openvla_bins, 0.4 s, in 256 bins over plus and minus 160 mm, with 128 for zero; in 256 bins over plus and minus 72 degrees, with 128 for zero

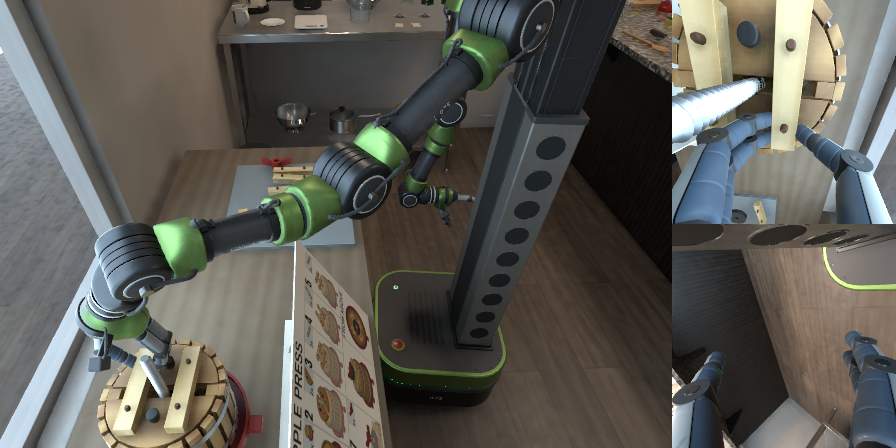R 475 -44 1572, 76 43 49, -65 48 59, 126, tips 0 -75 146, 12 74 147, -12 74 147. L -307 217 676, 6 74 67, -100 6 2, 20, tips 0 19 144, 12 -19 146, -12 -18 147. Base. Camera 1604, 0 -75 -67

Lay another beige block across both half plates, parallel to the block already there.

128 128 128 128 128 128 255 128 128 128 128 128 128 128 128 128 128 122 123 128 128 128 53 128 147 135 128 111 134 128 108 135 128 128 128
